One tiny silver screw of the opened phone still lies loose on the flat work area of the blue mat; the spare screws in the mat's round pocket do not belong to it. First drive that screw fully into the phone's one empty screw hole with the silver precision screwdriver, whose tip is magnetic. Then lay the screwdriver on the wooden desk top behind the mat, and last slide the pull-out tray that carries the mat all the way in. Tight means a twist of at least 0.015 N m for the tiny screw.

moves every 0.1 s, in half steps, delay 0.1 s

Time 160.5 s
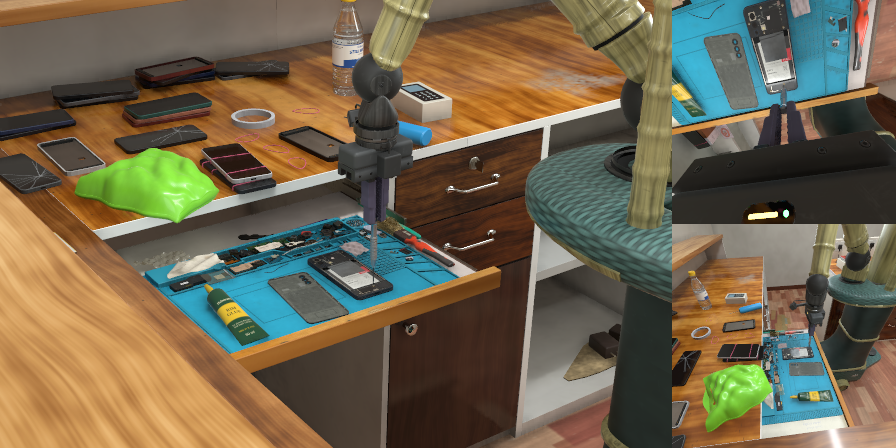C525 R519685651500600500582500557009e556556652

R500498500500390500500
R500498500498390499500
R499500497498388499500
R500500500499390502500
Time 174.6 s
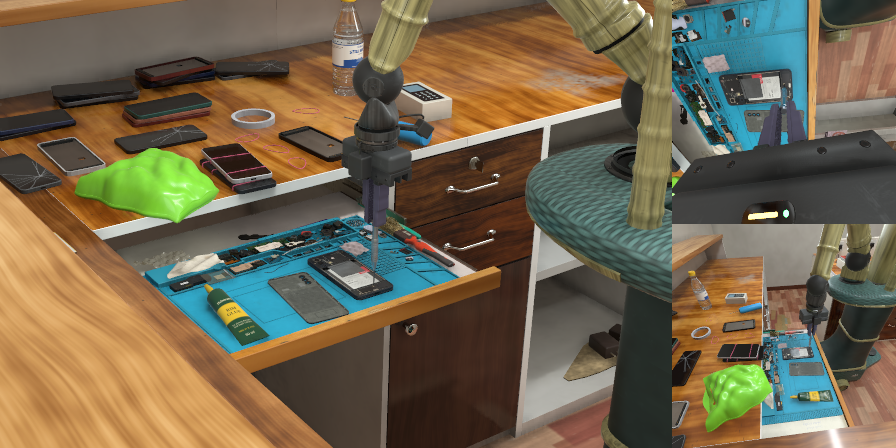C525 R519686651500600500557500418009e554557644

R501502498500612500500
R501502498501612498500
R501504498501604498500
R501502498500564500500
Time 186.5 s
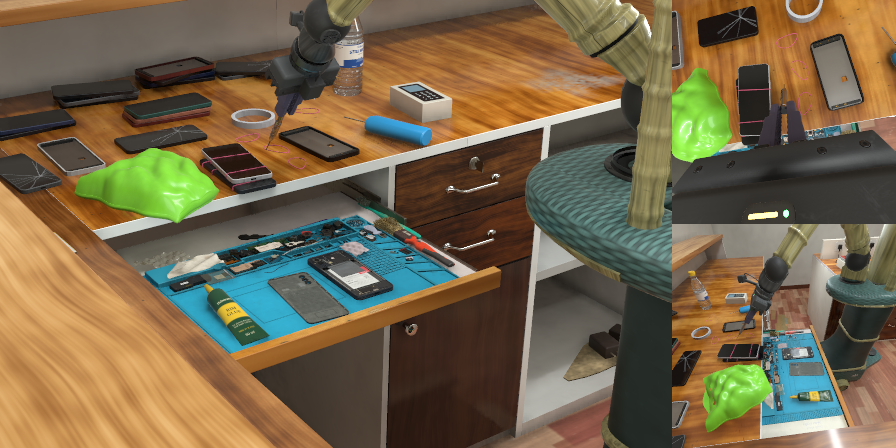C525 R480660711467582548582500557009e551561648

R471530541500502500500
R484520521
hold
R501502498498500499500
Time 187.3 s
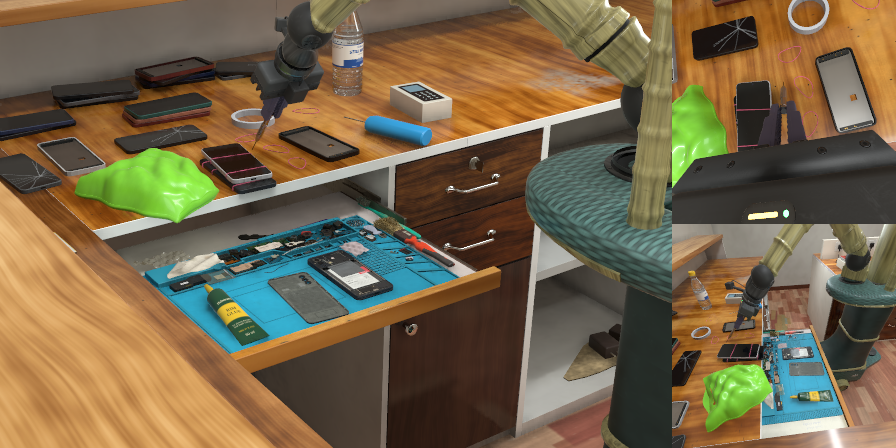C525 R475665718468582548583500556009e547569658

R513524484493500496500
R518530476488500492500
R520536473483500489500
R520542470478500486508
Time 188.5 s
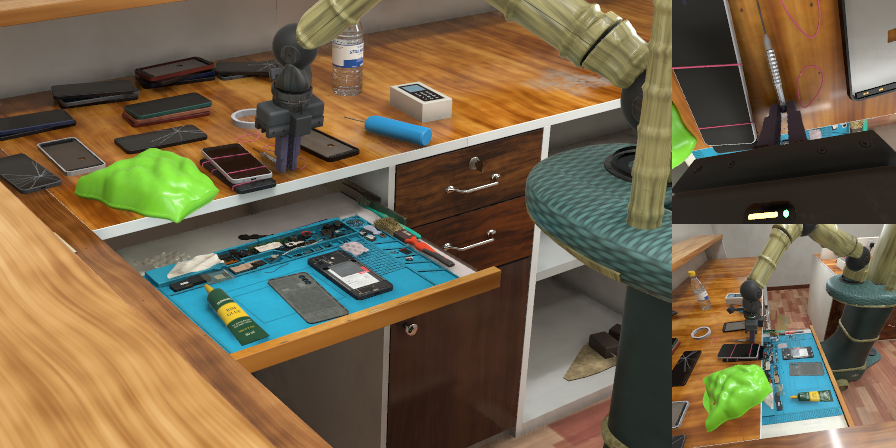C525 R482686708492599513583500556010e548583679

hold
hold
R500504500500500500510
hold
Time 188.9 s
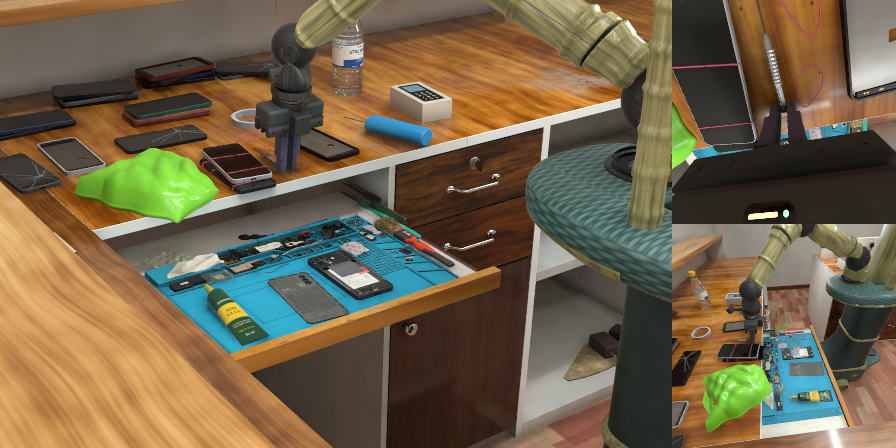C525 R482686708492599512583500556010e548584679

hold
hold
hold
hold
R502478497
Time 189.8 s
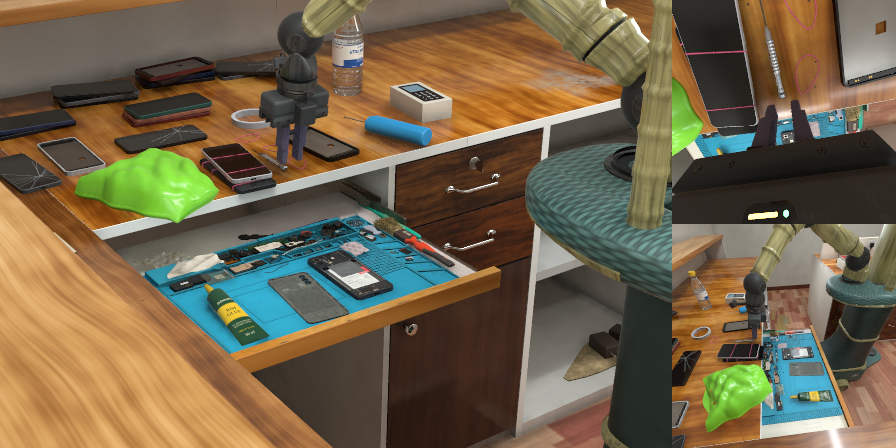C525 R484680703489598515582501558020e550577676

R537488422519486515500
R524494449513490509500e499460425
R509498482e492486454
Re488500471
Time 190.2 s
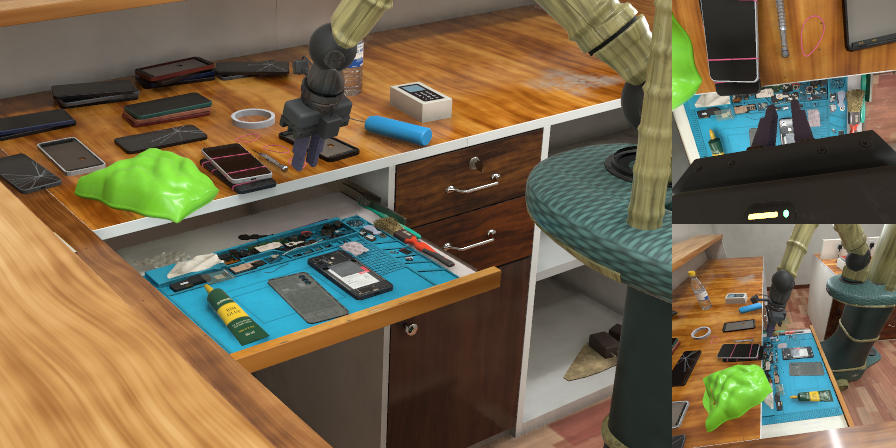C525 R490677690479595524576500565020e552563659

Re487502472
Re490502472
Re490502472
Re489504473
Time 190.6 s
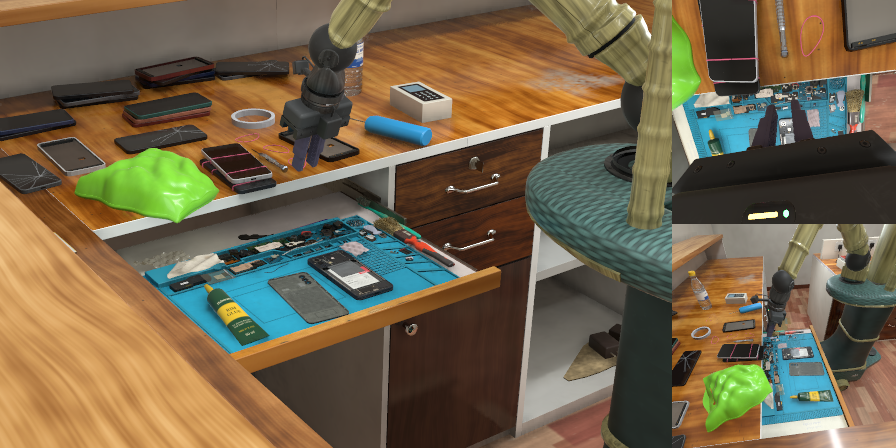C525 R490678690480595524576500565020e550563653

Re489504473
Re489504473
Re490504475
Re491506473
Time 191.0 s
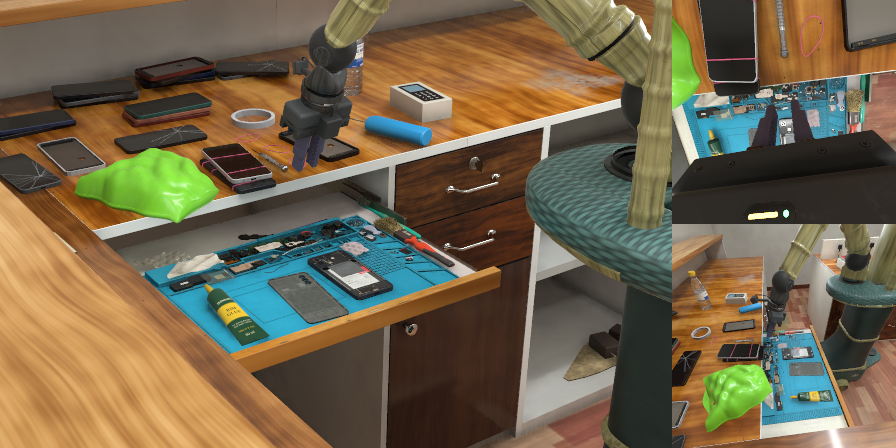C525 R490678690480595524576500565020e547564647

Re490508472
Re488508471
Re488508471
R508500484503500502480e497500465
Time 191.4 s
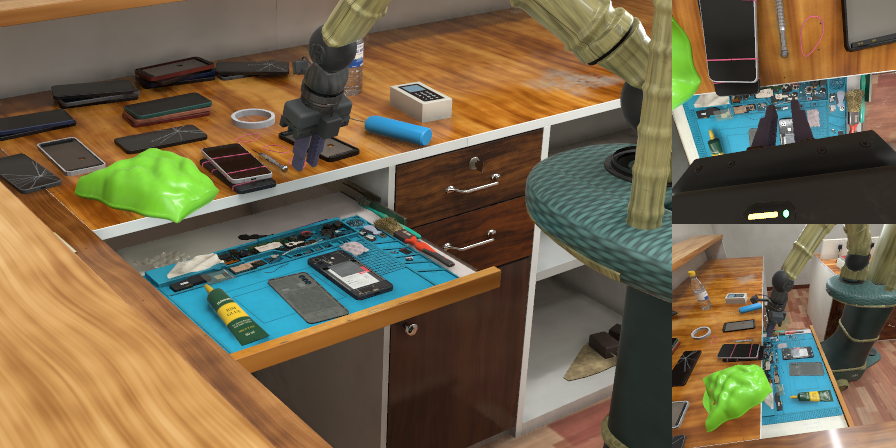C525 R490678690480595524576500565020e545566642

R523504446507496507500e512482453
R533512417511492509500
R535522406510494507500
R534530408507498504500
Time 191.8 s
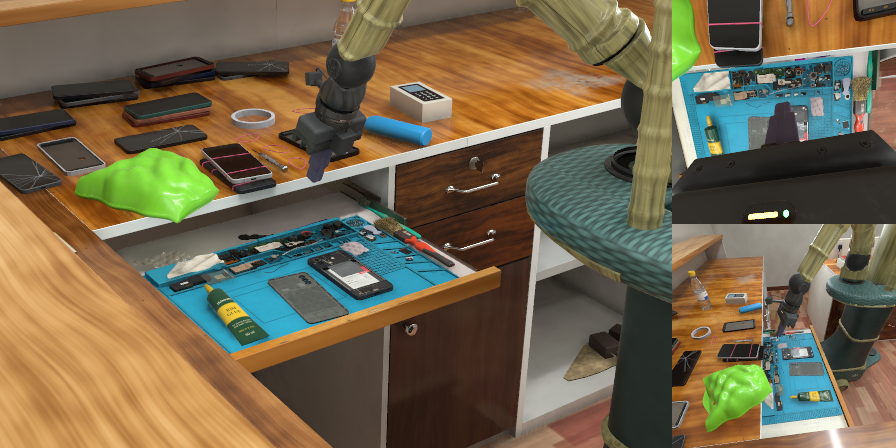C525 R495680678474592528574500567000e546563632

R533534407504498505500
R533534407504498505500
R534534408505498503500
R533534407505498503500
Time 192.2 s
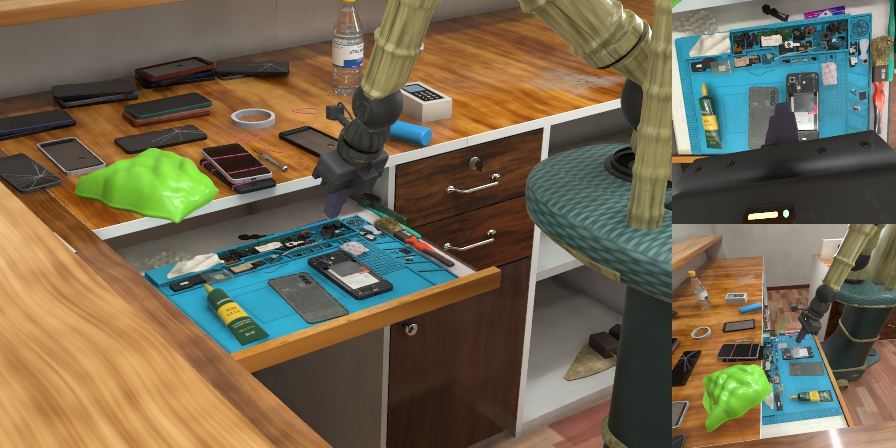C525 R502686660471590531573500568000e547563620

R533534407
R533532407502500504500
R533532407504498505500
R532536411507498504500
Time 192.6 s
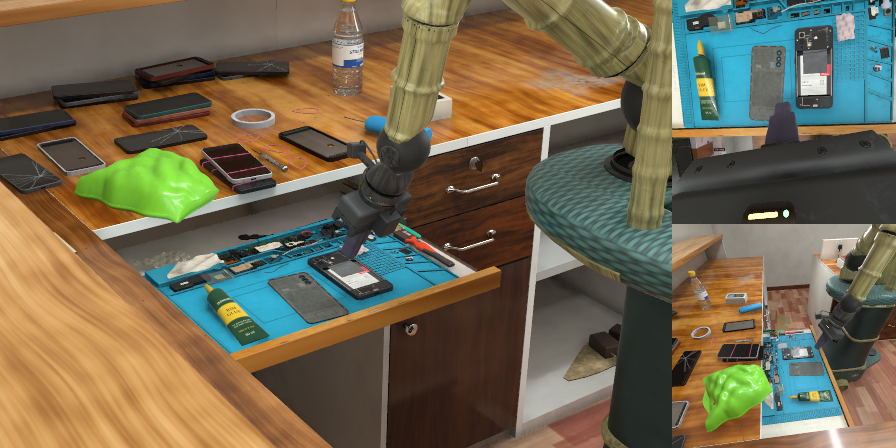C525 R510694637468588534573500569000e548567604

R529542423507500504500
R525550437506498506500
R517562459507498507500
R509566479509500508500
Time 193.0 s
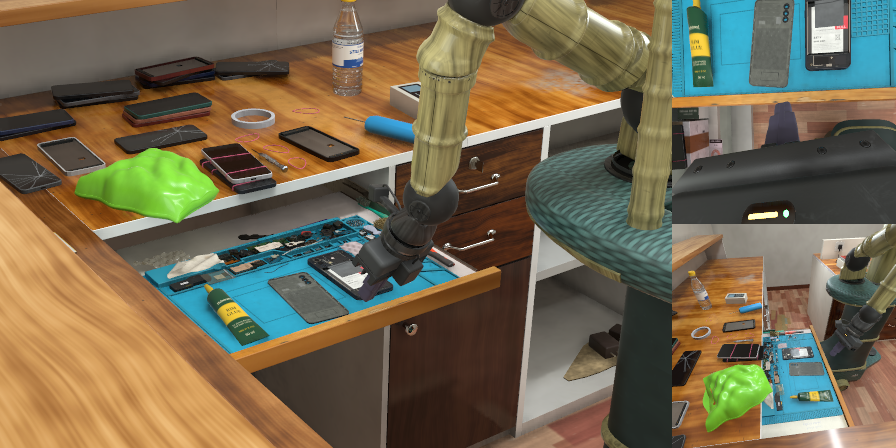C525 R516705621463585538572500570000e549576587

R504562491506500506500
R501546498502500504500
R502522501
hold
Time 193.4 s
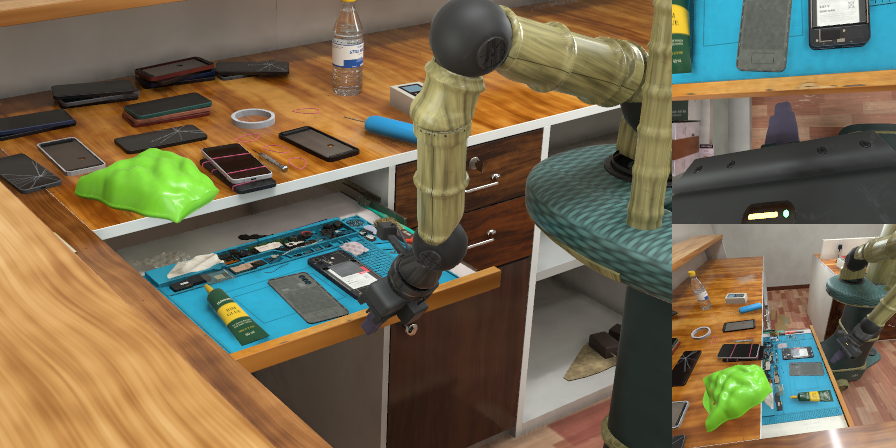C525 R517716619460582541572500569000e545590581

hold
hold
R491498511502500501500
R483498522503500502500
R476500537504500505500
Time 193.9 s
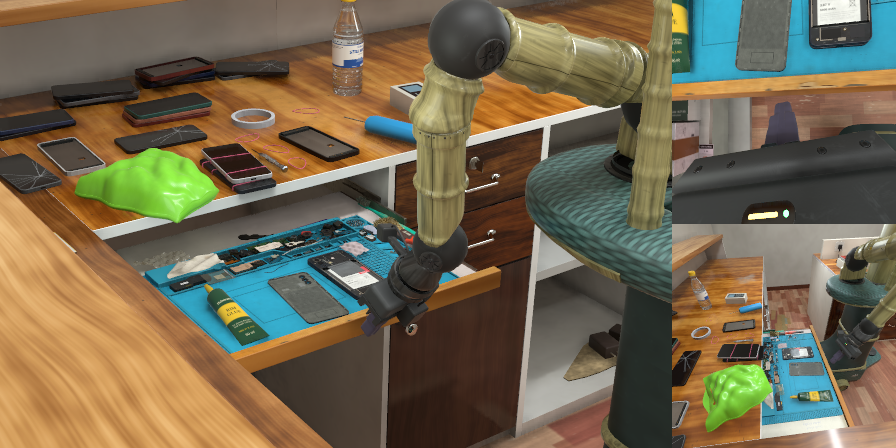C525 R516716620460582541572500570000e544591581

R468500548507502507500
R456500567512504510500
R451500575516504513500
R448500579516504515500
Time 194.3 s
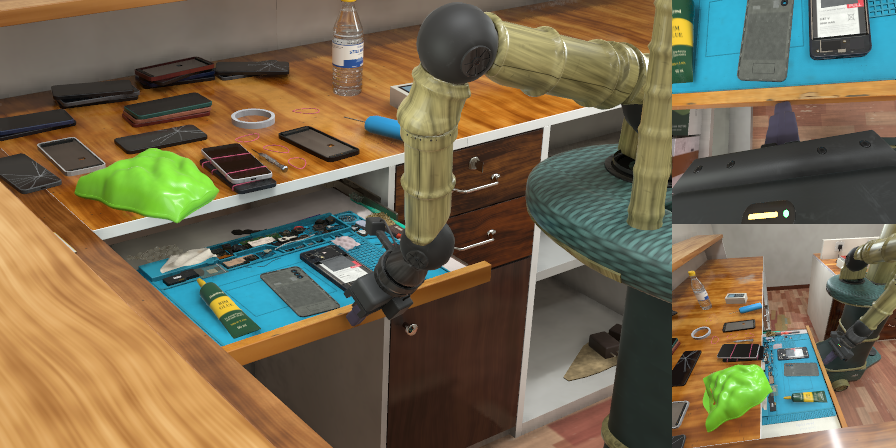C525 R510717629457578546573500569000e540594585

R448498579515506514500
R448498579513506513500
R448498579514504512500e477538523
R450498577511504509500e479534525
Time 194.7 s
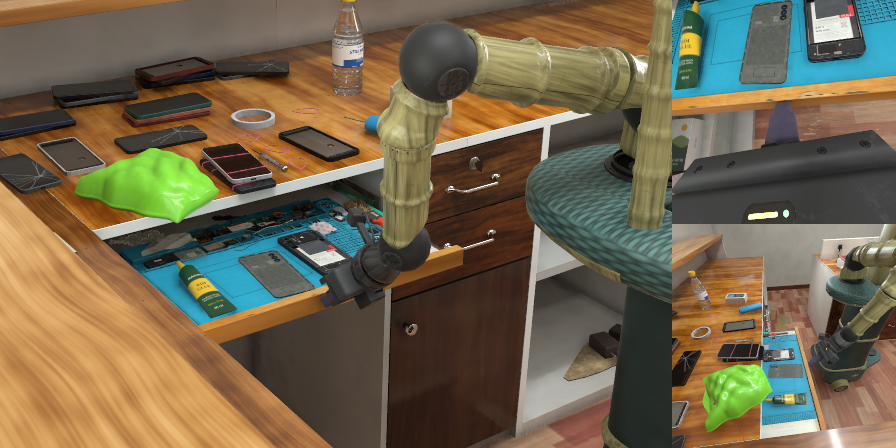C525 R500717643452569554575500567000e535602590

R452498576507504507500e478526538
R452498576508502505500
R451498578508502505500
R452498576507504504500
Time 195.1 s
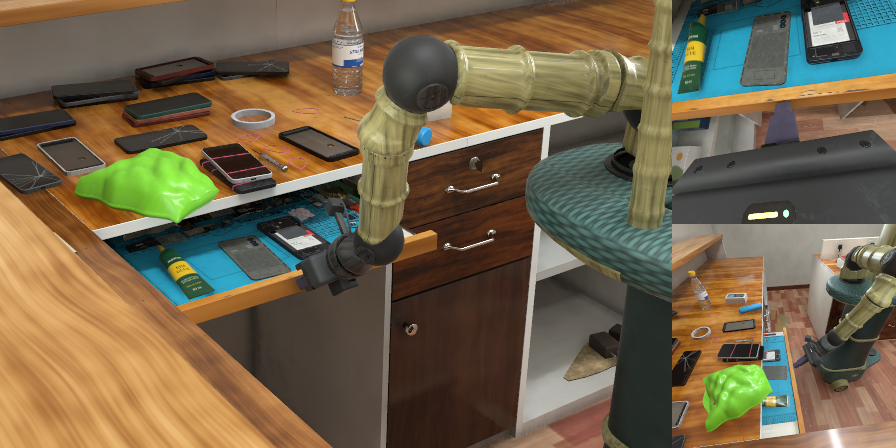C525 R489717660449562560576500565000e531608597

R453498575507504504500
R460498565
R467496555502502504500
R474496543
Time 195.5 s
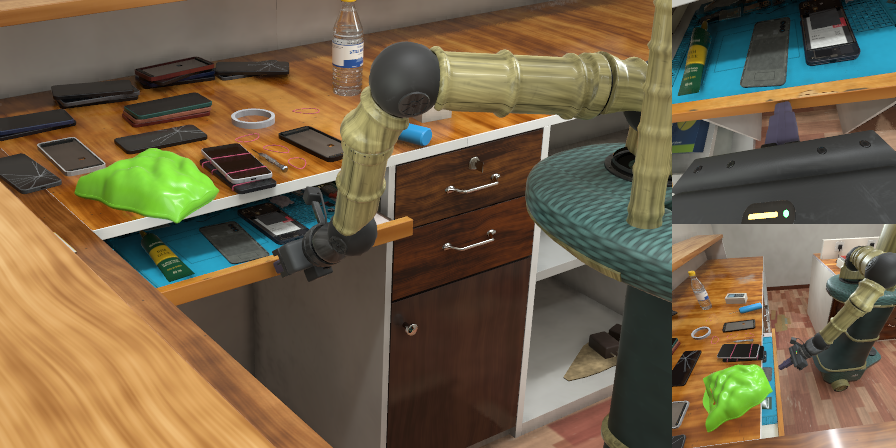C525 R479717674448559563577500564000e527612606

R481498533
R486498525
R490498519
R492498516
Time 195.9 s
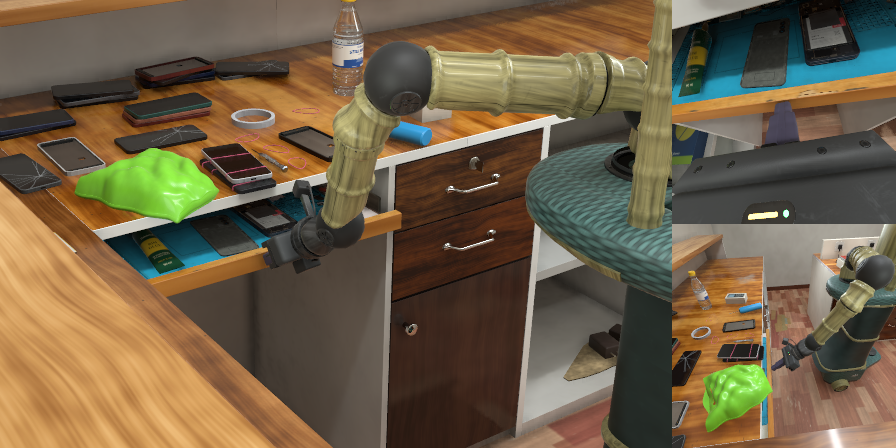C525 R475717679448558563577500564000e526614611

R492498516
hold
hold
R507490497
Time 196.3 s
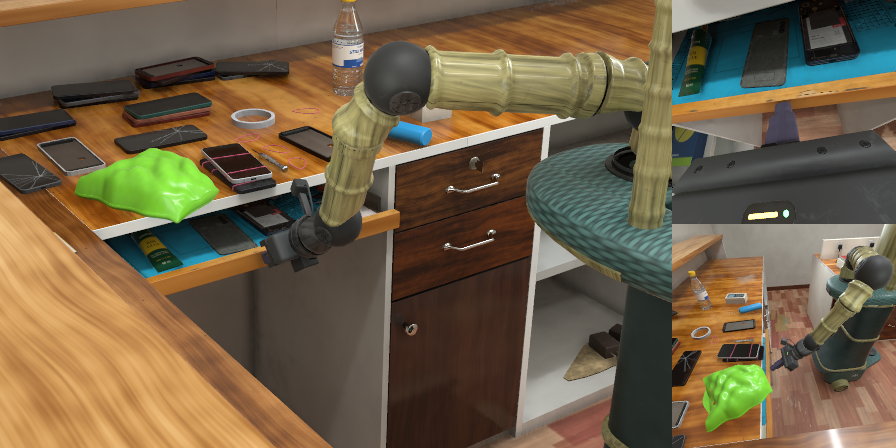C525 R475717681448558563577500563000e525614612

R519484479500500500540
R530476458494500494540
R534468448488500490540
R535462446483502486527
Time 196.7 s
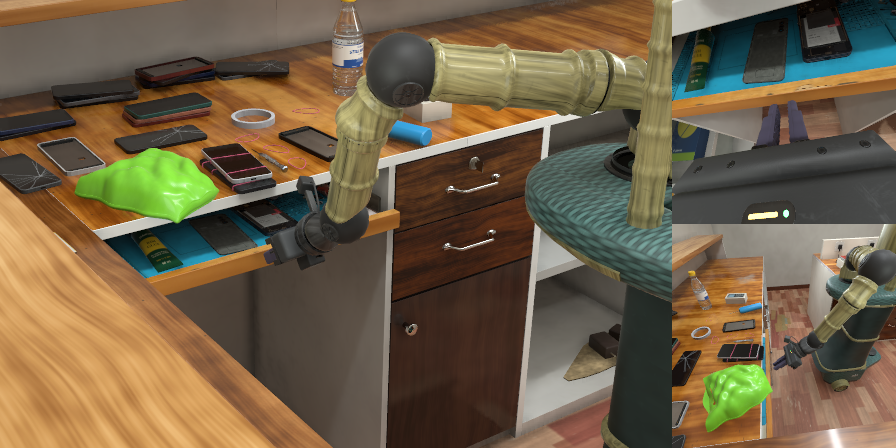C525 R478714676449560562577500563023e527609609

R536460449483500486500
R522474467489500491500
R508492488
hold
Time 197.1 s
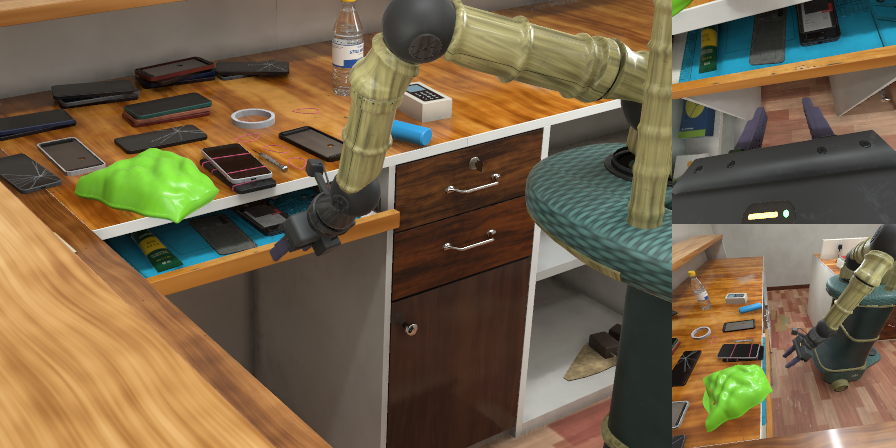C525 R485706666455570555577500563050e531594607

hold
hold
hold
hold
hold
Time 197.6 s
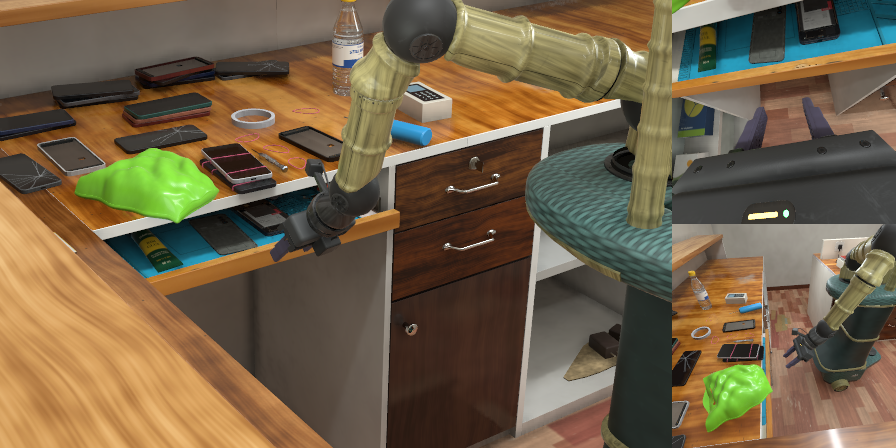C525 R485706666455571555578500563050e531594607

hold
hold
hold
hold
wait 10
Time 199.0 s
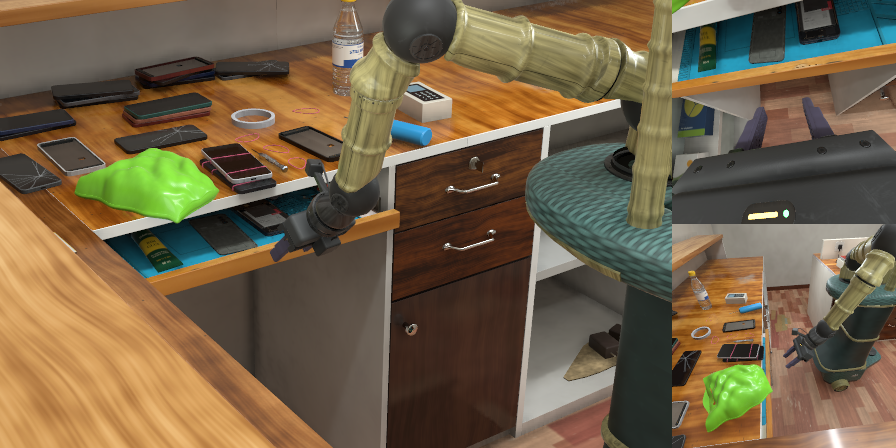C525 R485706666455571555578500563050e531594607

hold
hold
hold
hold
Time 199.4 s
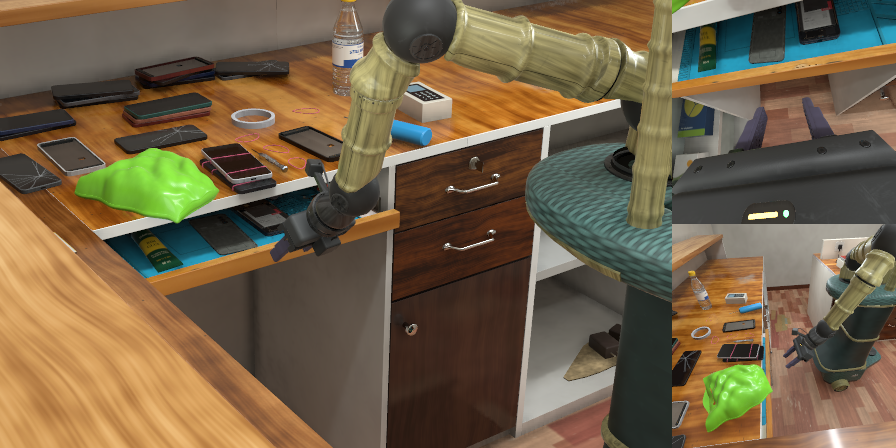C525 R485706666455571555578500563050e531594607

hold
hold
hold
hold
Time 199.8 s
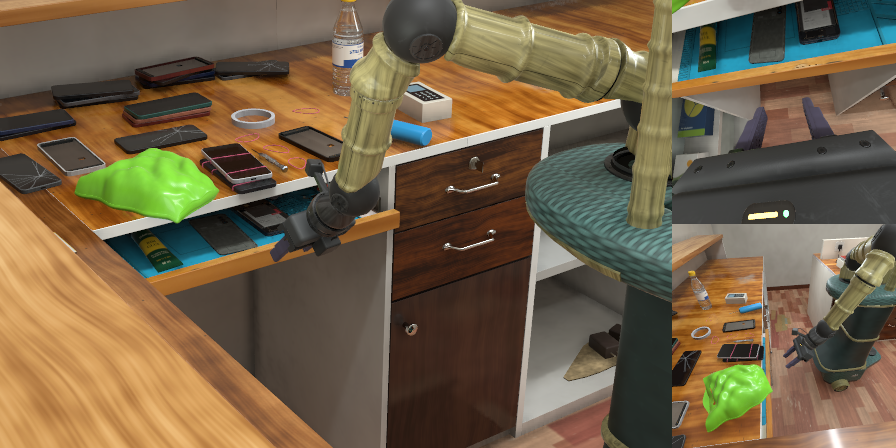C525 R485706666455571555578500563050e531594607

done
